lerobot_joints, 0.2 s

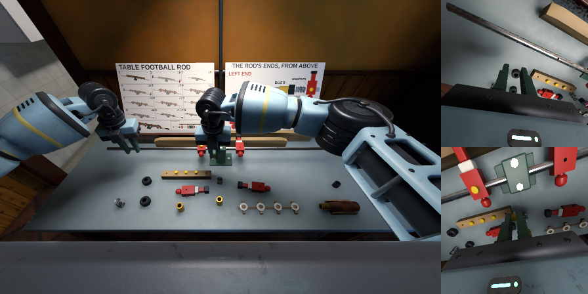R joints 100 7 -93 80 -91 87 76, 468 22 1015, 1 0 -100, -5 -100 0, 11. L joints 83 53 -67 96 -100 99 50, 485 329 1026, 1 -1 -100, 17 -98 1, 24. Torso joints 504. Base. Head 0 46. Camera 111 0 1430, 69 0 -72, 0 -100 0
{"right_j1.pos": 99.9, "right_j2.pos": 6.9, "right_j3.pos": -92.9, "right_j4.pos": 80.2, "right_j5.pos": -90.9, "right_j6.pos": 86.9, "right_j7.pos": 76.3, "right_grip.pos": 10, "left_j1.pos": 83.0, "left_j2.pos": 53.1, "left_j3.pos": -67.3, "left_j4.pos": 95.6, "left_j5.pos": -99.9, "left_j6.pos": 98.7, "left_j7.pos": 49.7, "left_grip.pos": 22, "t1.pos": 504.4, "forward.pos": 0.0, "left.pos": 0.0, "turn_left.pos": 0.0, "pan.pos": -0.1, "tilt.pos": 46.2}

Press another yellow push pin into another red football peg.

{"right_j1.pos": 101.6, "right_j2.pos": 11.9, "right_j3.pos": -91.7, "right_j4.pos": 79.3, "right_j5.pos": -89.6, "right_j6.pos": 88.5, "right_j7.pos": 73.4, "right_grip.pos": 0, "left_j1.pos": 83.0, "left_j2.pos": 53.1, "left_j3.pos": -67.3, "left_j4.pos": 95.6, "left_j5.pos": -99.9, "left_j6.pos": 98.7, "left_j7.pos": 49.7, "left_grip.pos": 22, "t1.pos": 504.3, "forward.pos": -0.2, "left.pos": 0.1, "turn_left.pos": 0.0, "pan.pos": -0.1, "tilt.pos": 46.2}
